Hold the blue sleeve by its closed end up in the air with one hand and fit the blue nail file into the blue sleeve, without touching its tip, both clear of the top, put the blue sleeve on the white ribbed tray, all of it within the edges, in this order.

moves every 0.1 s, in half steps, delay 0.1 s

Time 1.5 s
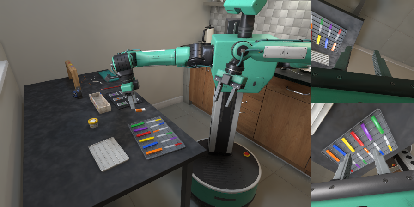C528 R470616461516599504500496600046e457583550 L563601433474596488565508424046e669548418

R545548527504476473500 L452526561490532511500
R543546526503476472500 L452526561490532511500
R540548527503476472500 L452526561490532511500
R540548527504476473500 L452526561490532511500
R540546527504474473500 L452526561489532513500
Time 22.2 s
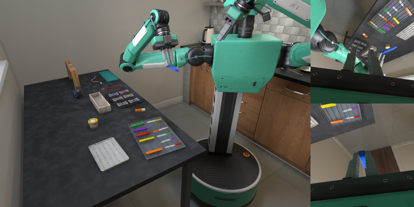C528 R511570466518586452594499534014e456586542 L565541463462587532437501422024e665537422

R438570458499540502500e513560506 L516492490
R438570458499542502500e513550515
R438568458499542502500e512542512
R438568458499542502500 L504498502
R438568458500540500500
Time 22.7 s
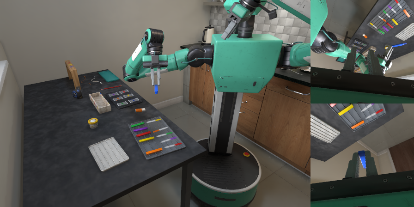C528 R495589455499586449600500498014e459602543 L568539461462587532437501422024e667538421

R438568458500540500500
R438570458499542502500
R437570460499542502500
R437568460499540502500
R438566458499540502500
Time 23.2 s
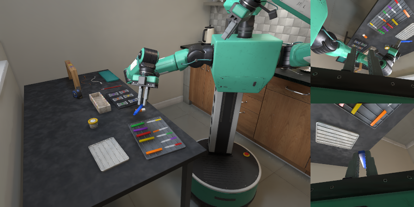C528 R478608444481586453592500462014e461606545 L568539460462587532437501422024e667538421

R440568459499540502500
R439568461500540500500
R439568461500540500500
R436568462499542502500
R442568464499540502500
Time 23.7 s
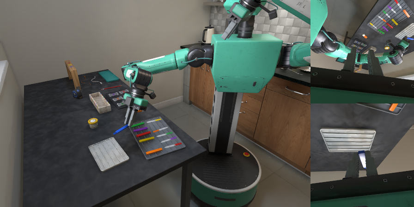C528 R462627433466587464573500432014e458600541 L568539460462587532437501422024e667538421

R456566472499538502500
R470560483499536502500
R485546495499528502500
R495534502500520500500
R501516503500512500500
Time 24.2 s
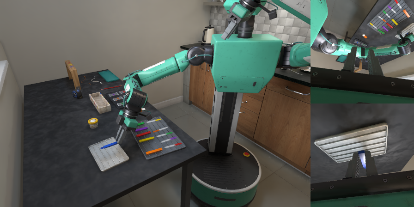C528 R451643426455586476548500412014e462613530 L568539460462587532437501422024e667538421

L503500504
hold
hold
R496508500
R489520499
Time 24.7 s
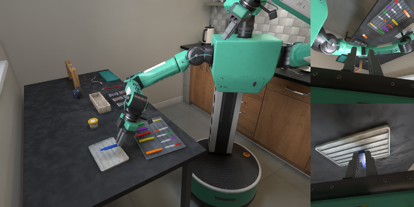C528 R451646426454586478543500410014e463616529 L568540461462587532437501422024e667538421

R485530499
R482534500499498502500
R488528501
R497518501
R502510501
